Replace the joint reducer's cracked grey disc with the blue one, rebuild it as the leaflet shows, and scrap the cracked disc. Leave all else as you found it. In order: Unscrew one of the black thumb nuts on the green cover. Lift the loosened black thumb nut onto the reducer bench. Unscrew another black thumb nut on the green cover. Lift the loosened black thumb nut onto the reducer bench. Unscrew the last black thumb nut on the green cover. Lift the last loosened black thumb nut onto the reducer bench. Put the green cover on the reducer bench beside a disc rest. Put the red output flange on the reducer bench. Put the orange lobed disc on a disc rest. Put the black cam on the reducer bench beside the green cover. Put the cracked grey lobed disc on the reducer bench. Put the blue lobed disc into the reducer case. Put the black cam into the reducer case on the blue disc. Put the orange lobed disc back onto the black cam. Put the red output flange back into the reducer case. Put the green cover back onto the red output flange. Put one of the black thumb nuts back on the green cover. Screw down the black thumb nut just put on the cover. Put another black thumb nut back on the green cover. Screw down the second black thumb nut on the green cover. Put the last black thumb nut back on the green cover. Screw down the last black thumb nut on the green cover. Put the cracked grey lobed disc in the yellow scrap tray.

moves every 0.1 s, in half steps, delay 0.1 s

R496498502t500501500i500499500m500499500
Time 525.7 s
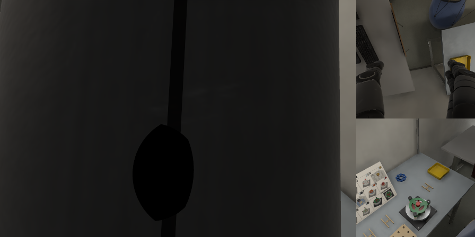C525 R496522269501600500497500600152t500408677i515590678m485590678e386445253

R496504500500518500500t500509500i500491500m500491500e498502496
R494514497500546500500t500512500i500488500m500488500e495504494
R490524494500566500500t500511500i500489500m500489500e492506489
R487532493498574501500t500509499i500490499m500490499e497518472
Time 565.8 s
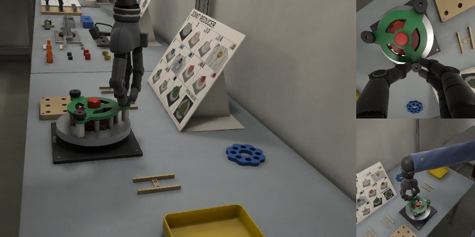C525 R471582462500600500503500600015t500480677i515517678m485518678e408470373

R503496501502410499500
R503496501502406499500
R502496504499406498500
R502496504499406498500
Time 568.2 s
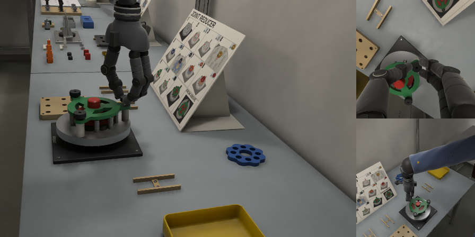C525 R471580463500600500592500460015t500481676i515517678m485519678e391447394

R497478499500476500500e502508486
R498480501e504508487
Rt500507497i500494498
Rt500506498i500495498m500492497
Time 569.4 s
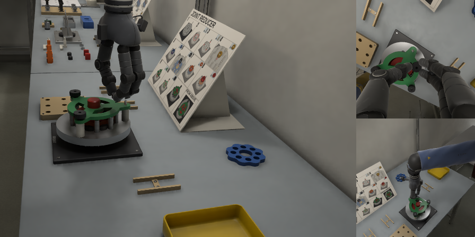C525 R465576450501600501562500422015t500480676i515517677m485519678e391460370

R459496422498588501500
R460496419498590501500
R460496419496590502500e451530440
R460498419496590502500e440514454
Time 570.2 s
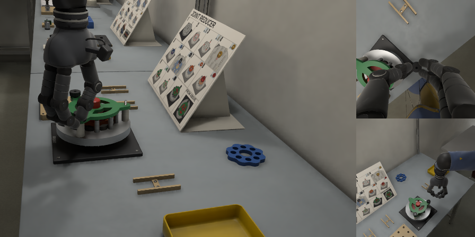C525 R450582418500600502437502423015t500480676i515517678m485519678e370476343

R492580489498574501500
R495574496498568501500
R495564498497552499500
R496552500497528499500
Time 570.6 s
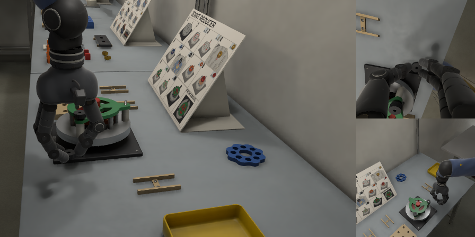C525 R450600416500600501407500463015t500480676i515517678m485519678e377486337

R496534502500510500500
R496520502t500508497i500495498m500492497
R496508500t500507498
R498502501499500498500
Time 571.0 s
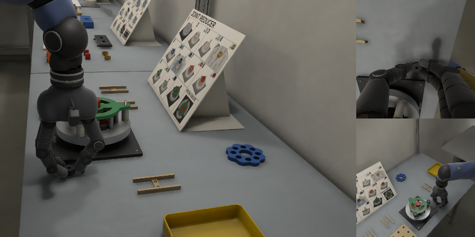C525 R449606416500600501406500467015t500480676i515517678m485519678e380489336

R498500501i500496499
Rt500507498m500494498
Rt500503499i500498499m500497499
Rt500499500i500500499m500501500
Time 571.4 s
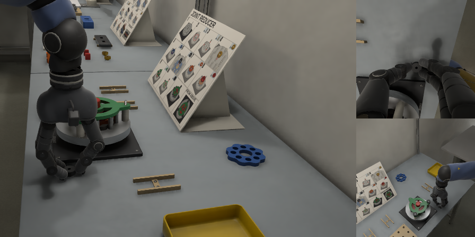C525 R449606416500600501406501467016t500480677i515517678m485519678e380489336

Rt500498500i500502500m500502500
Rt500497500i500503500m500503500
Rt500496500i500504500m500504500
Rt500492500i500510500m500509500
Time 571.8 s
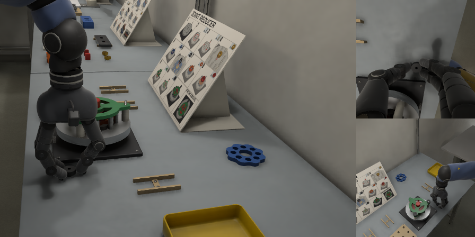C525 R449606416500600501406501467022t500476677i515519677m485522678e380489336

Rt500494500m500507500
hold
Rm500501500
hold
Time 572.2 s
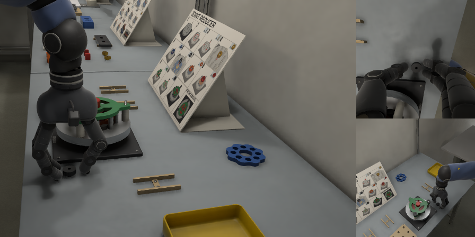C525 R449606416500600501406501467035t500470677i515528678m485528678e380489336

hold
R498484501
R498466501500504500500
R496446502500522500500e473464514
R496430502500544500500e459432533
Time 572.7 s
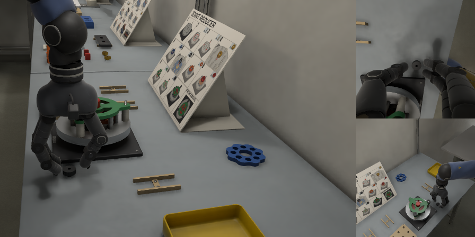C525 R449600416500600501403501474036t500470677i515528678m485528678e377485338

R498420505500560500500e459436533
R497418508500572500500e468462521
R496426518500578500500
R491434530501580502500
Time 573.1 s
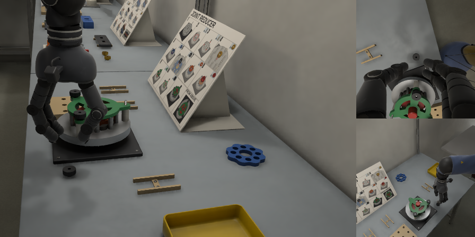C525 R449583418501600500404501526036t500470677i515528678m485528678e369474344

R488452547501580502500
R488472558498578501500
R486484564498574501500
R486490564501574502500
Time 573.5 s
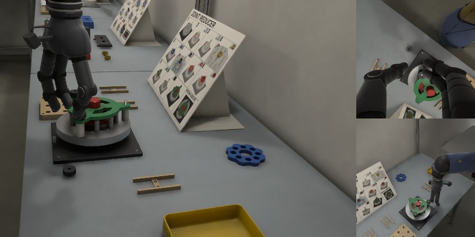C525 R447575430501600499435501576036t500470677i515528678m485528678e374470349

R485494562503574501500e533500516
R483494563502574499500
R482492566502574499500
R485492566503574501500
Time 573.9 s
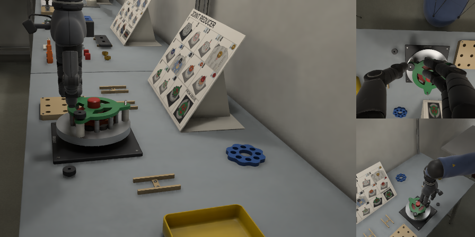C525 R444574444501600499486501599036t500470677i515528678m485528678e381468355

R485494566503574501500
R483496567502572499500
R481496568502570499500e549506524
R483498567503568501500e549508524
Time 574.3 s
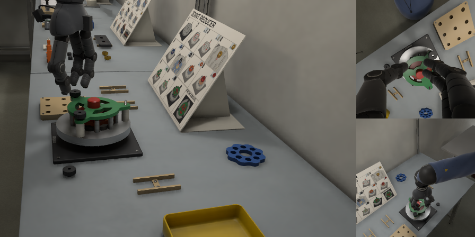C525 R441573459501600499540500591036t500470677i515528678m485528678e389465363

R488504558503560501500e538502525
R490506541502542499500
R491508523502522499500
R496508509
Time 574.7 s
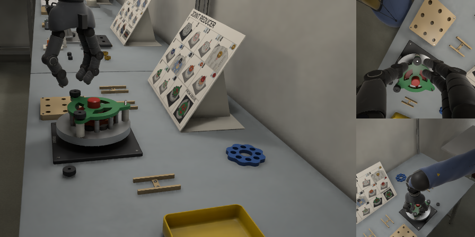C525 R439575469501600499568500573036t500470677i515528678m485528678e395464369

R496506502
R498502501
hold
hold
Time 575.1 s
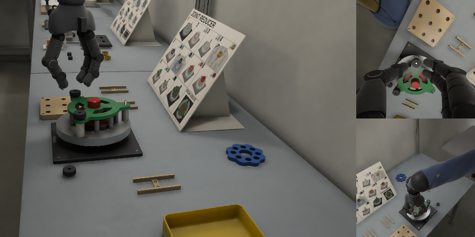C525 R439576469501600500568499573036t500470677i515528678m485528678e396464369

hold
R497498499
hold
hold
R496504500
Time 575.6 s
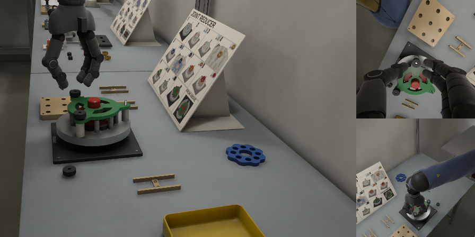C525 R439576469501600500568499573036t500470677i515528678m485528678e396465368

R497510499
R497514499
R496516500
R496514500
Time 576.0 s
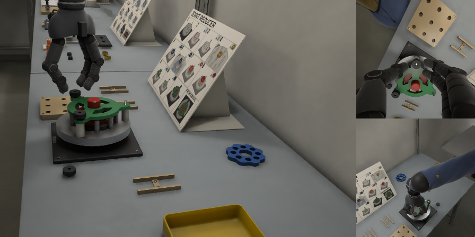C525 R439580469501600500568499573036t500470677i515528678m485528678e398466368

R498510501
R498506501
R498504501t500505500i500497501m500495500
Rt500506500i500496501
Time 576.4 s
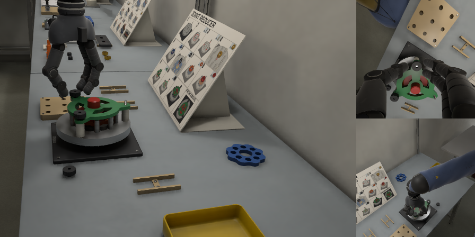C525 R439582469501600500568499573034t500471677i515528678m485527678e399467368

Rt500506500m500494500
Rt500506500i500494500m500494500
Rt500506500i500494500m500494500
Rt500506500i500494500m500494500
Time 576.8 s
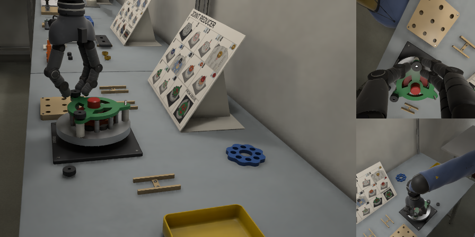C525 R439582469501600500568499573020t500479677i515522678m485520678e399467368

Rt500501500i500494500m500494500
Rt500503499i500498499m500498499
Rt500509497i500495498m500495498
Rt500515494i500491496m500491496
R496496500500494500500t500518492i500488495m500488495
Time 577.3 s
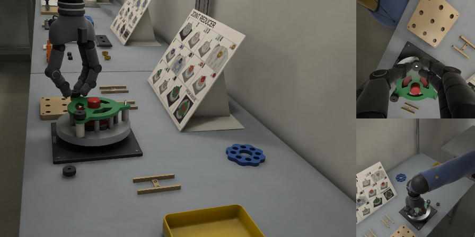C525 R439582469501600500568499573016t500480677i515519678m485518678e399467368

R498496501502460499500
R500498500502424499500i500488495m500488495
R498496501500408500500t500516494i500488496
R499496503500408500500
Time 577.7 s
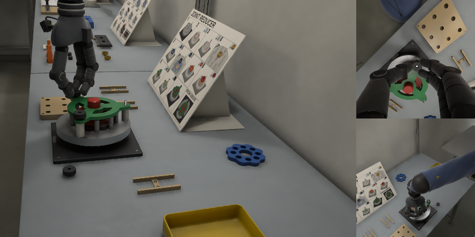C525 R439582468501600501527499596014t500482676i515519678m485517678e398467368

R499498503500408500500m500488496
R498496501500406500500
R498496501500406500500
R499498503500406500500
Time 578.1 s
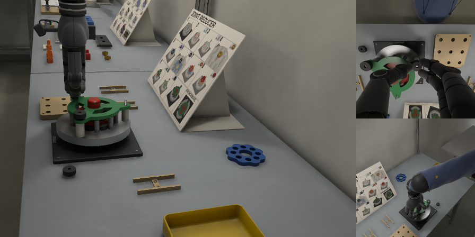C525 R440582468500600501458499591014t500481677i515519678m485517678e397465369

R499498503500404500500
R496498502502406499500
R496498502502406499500
R496498502500408500500
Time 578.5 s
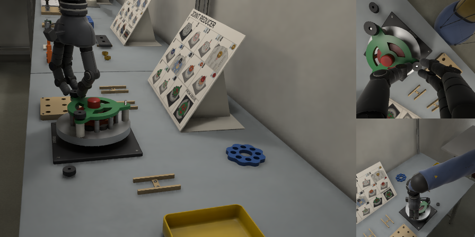C525 R440582469500600501408500539014t500481677i515519678m485517678e396464370

R496498502499408498500
R496498502499408498500
R496498502500406500500
R496498502500408500500
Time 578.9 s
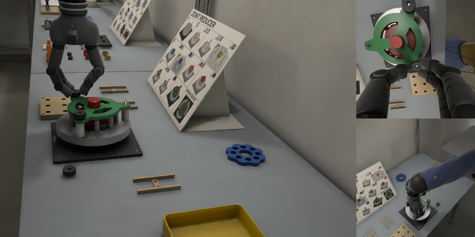C525 R440582470500600501405501470014t500481677i515519678m485517678e395461372

R496498500500406500500
R496498500500406500500
R496498500500408500500
R496498500500408500500
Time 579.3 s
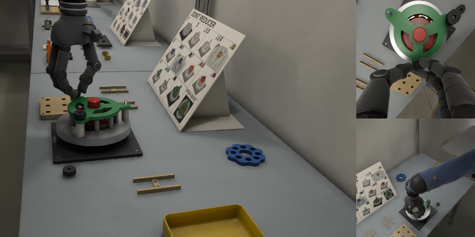C525 R440582470500600501448501415014t500481677i515519678m485517678e394460373

R496498500500406500500
R496498500500406500500
R497498499500406500500
R497498499502410499500e503506492
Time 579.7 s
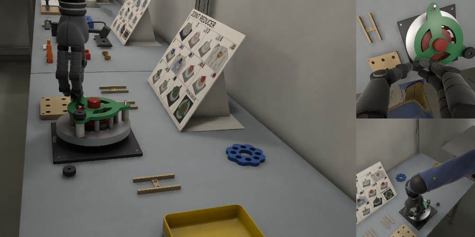C525 R439582470500600500517500401014t500481677i515519678m485517678e393458374

R497498499502410499500e520526478
R497498499499410498500
R497498499499408498500
R497498499500408500500
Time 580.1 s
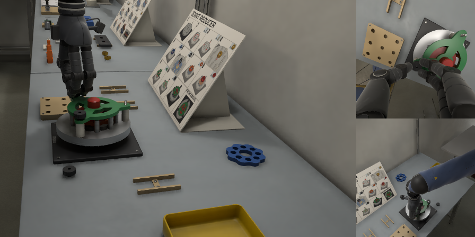C525 R438582470501600500576500435014t500481677i515519678m485517678e394460373

R497498499500406500500
R497498499500412500500t500512496i500490497m500492497e499506494
R498498501500448500500t500504499i500497499m500497499e510516488
Rt500499500i500501500m500501500e517520485
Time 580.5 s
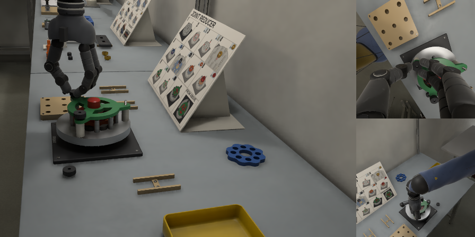C525 R438582469500600501599500488015t500481677i515519678m485517678e393460372

Rt500498500i500502500m500502500
Rt500497500i500503500m500503500
Rt500496500i500504500m500504500
R498498501t500495500i500505500m500506500
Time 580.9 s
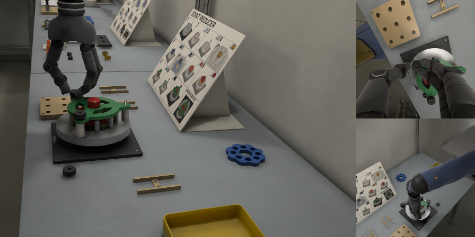C525 R438582469500600501599500489021t500477677i515522678m485520678e395461372

Ri500502500m500506500
Rm500504500
R498498501499508498500m500501500
R498498501499540498500m500499500
